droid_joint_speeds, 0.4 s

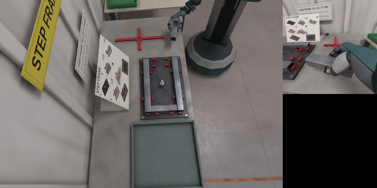R joints 33 38 119 -34 59, 583 -300 953, 69 16 -70, 23 -97 0, 34, tips 14 23 124, 20 72 125, 4 72 126. Torso joints 675. Base. Camera 1581 -24 2040, -36 -23 -90, -42 91 -7

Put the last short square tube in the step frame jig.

[0.02, -0.41, 0.46, -0.05, 0.00, 0.80, 0.000, 0.000, 0.000, 0.000, 0.000, 0.000, 0.000, 0.000, 0.000, 0.000, 0.000, 0.000, 0.000]
